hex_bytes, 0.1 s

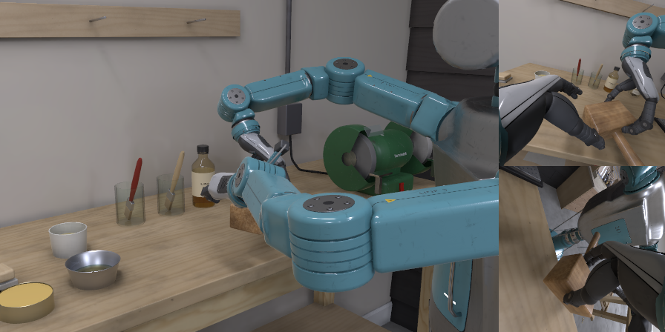R 27 350 1126, -20 94 -29, 91 6 -41, 68, tips 16 6 125, 21 88 125, 4 89 126. L -14 325 1032, 31 58 76, 91 7 -42, 96, tips 15 9 124, 21 -103 125, 4 -104 125. Camera 1373, 0 24 97, 100 0 0

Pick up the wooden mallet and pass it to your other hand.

8018008008008008007238008008008008008008008008007FE80681D800800800000800800800800800800800800800
